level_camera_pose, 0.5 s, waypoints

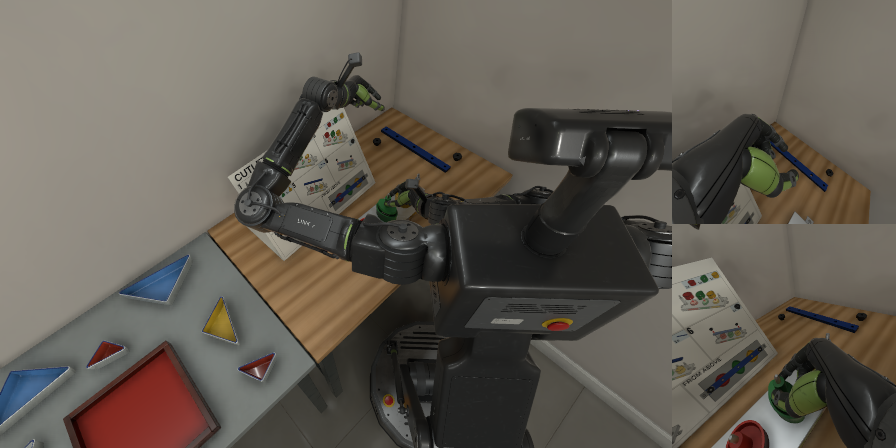R 111 785 644, -69 68 25, 34 0 94, 6, tips 15 31 124, 16 59 125, 7 45 63, -10 42 56, -22 42 51. L 80 564 807, 76 64 10, 12 1 -99, 18, tips 15 -24 124, 15 -70 126, 7 -44 74, -10 -40 66, -21 -39 59. Base. Camera 886, -5 81 58, 100 6 0
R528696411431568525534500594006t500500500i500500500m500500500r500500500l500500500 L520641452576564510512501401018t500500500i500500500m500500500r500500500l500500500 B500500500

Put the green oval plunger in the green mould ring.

R528700411431568525534500594000t501513496i502487495l501500500 L520641452576564510512501401017t500499500i501500500l499500500
